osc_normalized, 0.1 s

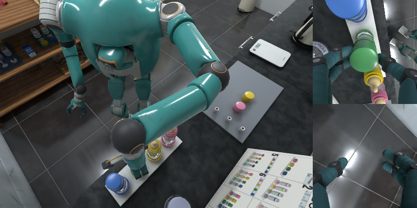R 153 -387 468, 35 -37 -86, -14 -93 34, 61, tips 0 -40 146, 12 39 147, -12 38 147. L 569 116 977, 1 -2 -100, -89 -46 0, 38, tips 0 28 145, 12 -28 147, -12 -27 147. Base. Camera 683 169 1536, -51 2 -86, -2 100 3

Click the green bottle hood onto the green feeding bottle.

[0.000, 0.000, 0.000, 0.000, 0.000, 0.000, 0.02, 0.000, 0.000, 0.000, 0.000, 0.000, 0.000, 0.000, 0.000, 0.000, 0.001, 0.000, 0.007, 0.000, 0.000, 0.000, 0.38, 0.000, 0.036, 0.007, 0.000, -0.030, 0.004, 0.000, -0.030, 0.004, 0.000, 0.000, 0.000]
